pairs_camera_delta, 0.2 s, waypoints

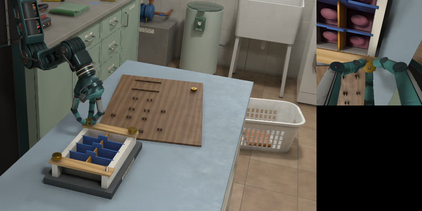R -232 47 1495, -7 90 43, -82 -30 49, 20, tips 0 -17 151, 15 9 151, -18 10 152. Base. Camera 800, 8 -90 -44

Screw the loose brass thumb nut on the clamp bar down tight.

position x=+0 y=+0 z=+2 rotation rx=+0.0 ry=+0.3 rz=+0.3 grip=+2 thumb thumb_x=+0 thumb_y=+0 thumb_z=+0 index index_x=+1 index_y=+1 index_z=+0 middle middle_x=-1 middle_y=+1 middle_z=+0 | base forward=+0 left=+0 turn_left=+0.0
